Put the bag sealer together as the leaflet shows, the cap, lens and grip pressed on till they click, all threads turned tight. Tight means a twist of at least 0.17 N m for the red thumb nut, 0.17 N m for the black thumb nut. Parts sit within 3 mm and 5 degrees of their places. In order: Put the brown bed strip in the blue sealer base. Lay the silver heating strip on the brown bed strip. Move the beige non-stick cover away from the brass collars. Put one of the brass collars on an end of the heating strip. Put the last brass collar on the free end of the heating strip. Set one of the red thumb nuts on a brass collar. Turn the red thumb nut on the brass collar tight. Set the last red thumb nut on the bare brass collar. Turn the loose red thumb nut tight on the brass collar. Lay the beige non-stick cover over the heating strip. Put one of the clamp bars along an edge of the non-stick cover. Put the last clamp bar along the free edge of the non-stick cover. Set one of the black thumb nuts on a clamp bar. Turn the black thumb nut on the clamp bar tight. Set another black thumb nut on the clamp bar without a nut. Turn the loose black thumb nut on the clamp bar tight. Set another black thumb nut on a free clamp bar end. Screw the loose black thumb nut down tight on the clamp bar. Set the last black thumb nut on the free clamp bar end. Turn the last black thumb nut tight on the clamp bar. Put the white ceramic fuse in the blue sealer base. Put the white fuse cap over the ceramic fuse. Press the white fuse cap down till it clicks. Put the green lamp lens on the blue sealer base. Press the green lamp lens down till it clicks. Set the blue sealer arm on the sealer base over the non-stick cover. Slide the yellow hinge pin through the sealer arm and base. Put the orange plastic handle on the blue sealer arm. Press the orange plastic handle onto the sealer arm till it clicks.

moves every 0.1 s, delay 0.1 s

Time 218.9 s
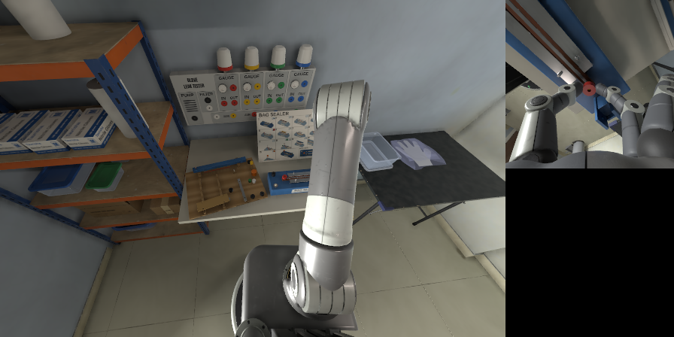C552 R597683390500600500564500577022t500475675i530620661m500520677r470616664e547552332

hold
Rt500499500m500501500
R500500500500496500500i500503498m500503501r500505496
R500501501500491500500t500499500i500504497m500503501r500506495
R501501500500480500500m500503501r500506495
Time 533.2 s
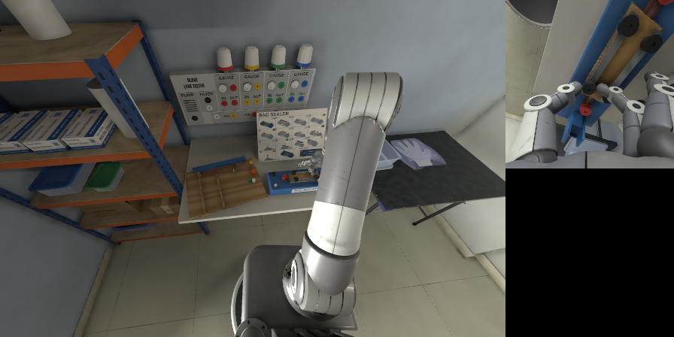C552 R584683382500600500446500584027t500474676i530604672m500524678r470605672e550543323

Rt500499500i500515489r500514490
Ri500512491r500512491
hold
Ri500504497
Rm500501501r500505496
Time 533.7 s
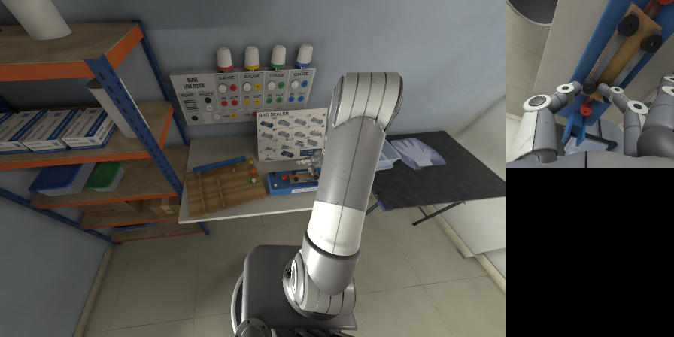C552 R584683382500600500446500584029t500473676i530623659m500525678r470616665e550543323

R500499500r500505496
R500496500r500505496
R499492500r500504496
R494489501500498499500i500501499r500503497
R487487502500496499500t500504500i500502498m500496499r500504496
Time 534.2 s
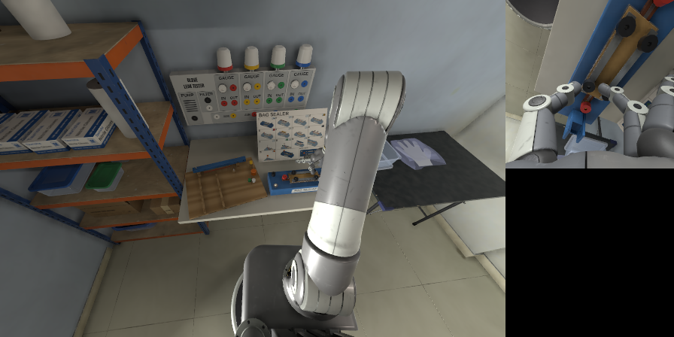C552 R583680383500600500445500583030t500473676i530623659m500526678r470620661e549541321

R477487505500492500500t500507498i500500499m500487496r500504497
R467490507500488500500t500502500i500502498m500496500r500505495
R457495509500485500500t500508498i500501499m500487496r500503497
R450499511500482500500t500518493i500499501m500475489r500497503
R448500511499481500500t500499501i500505496m500504501r500502499
